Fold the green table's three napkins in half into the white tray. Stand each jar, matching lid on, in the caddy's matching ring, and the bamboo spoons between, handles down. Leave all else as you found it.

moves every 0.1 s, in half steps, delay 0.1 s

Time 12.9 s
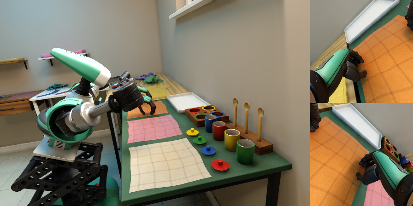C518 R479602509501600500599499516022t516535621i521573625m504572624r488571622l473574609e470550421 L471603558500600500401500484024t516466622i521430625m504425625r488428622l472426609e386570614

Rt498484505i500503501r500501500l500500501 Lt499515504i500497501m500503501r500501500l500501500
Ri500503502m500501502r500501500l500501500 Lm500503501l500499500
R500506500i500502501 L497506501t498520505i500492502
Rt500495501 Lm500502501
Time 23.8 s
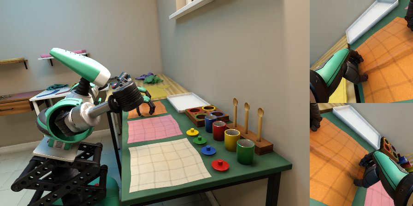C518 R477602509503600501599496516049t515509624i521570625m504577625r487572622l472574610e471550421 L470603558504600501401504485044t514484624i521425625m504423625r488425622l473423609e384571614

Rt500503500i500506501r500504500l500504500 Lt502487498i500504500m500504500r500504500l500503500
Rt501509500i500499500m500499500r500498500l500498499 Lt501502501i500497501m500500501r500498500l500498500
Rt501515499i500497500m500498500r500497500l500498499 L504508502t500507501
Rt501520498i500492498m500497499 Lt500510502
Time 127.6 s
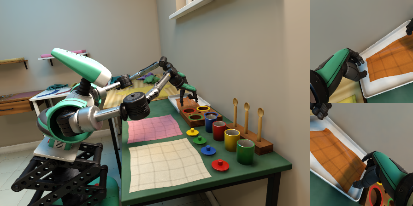C518 R543595511504600501596496529052t515501625i515593625m506544574r490540566l479539560e475564431 L537586563500600500401500484025t515473624i521434625m504433625r488433621l472431610e438568586

R501502494500494500500i500494500
R500502496t500506500i500493500
R498504495499496502500t500509500
R499502493499496502500t500510500i500493500
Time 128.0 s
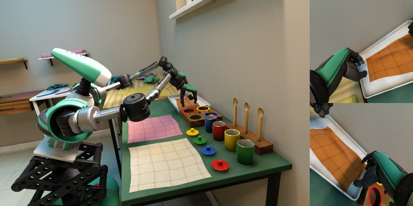C518 R543596509504600501595496532042t515507625i515585625m506544574r490540566l479539560e475565429 L537586563500600500401500484025t515473624i521434625m504433625r488433621l472431610e438568586

R499502493500494500500t500510500
R501502494500494500500t500504500i500493500
R501502494500496500500t500507500i500495500
R501500494500496500500t500504500i500493500
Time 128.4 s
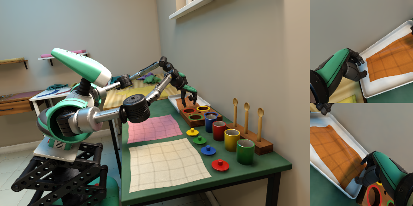C518 R543597508503600501593497536029t515517625i515578625m506544574r490540566l479539560e475566427 L537586563500600500401500484025t515473624i521434625m504433625r488433621l472431610e438568586

R498502495500494500500t500508500
R498502495t500504500i500493500
R499502493501496503500t500504500
R500500496501496503500t500505500i500495500
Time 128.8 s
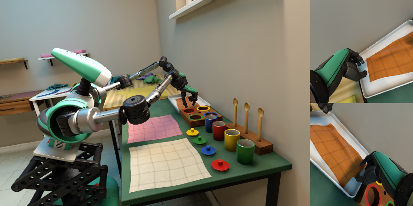C518 R543597507503600501592497539018t515523625i515571625m506544574r490540566l479539560e475566426 L537586563500600500401500484025t515473624i521434625m504433625r488433621l472431610e438568586

R500500496500496500500t500505500i500495500
Rt500502500i500498500
Rt500506498i500493498m500500499r500500499l500500499
Rt500502500i500498500m500500501r500501500l500499500
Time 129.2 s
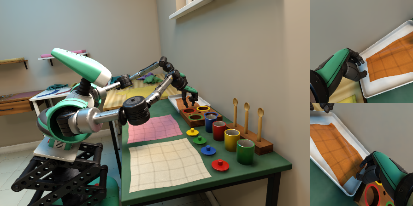C518 R543597506502600501591497541012t515528625i515566625m506544574r490540566l479539560e475567425 L537586563500600500401500484025t515473624i521434625m504433625r488433621l472431610e438568586

Rt500505499i500495499m500500499r500500499l500500499
Rt501510498i501491498m500500497r500500497l500500498
R500500500t500499500i500501500m500500501r499500500l501500500
R500508500m500500501r500500501l500500501
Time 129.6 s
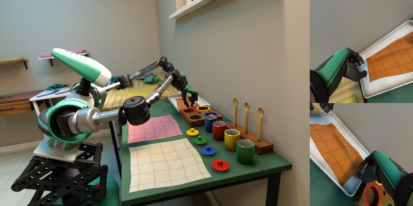C518 R543597506502600501591497541000t516535623i516558624m506544572r490540564l478539558e475567425 L537586563500600500401500484025t515473624i521434625m504433625r488433621l472431610e438568586

R498514499i499506502m500500502
R498516499
R500512500
R500506500
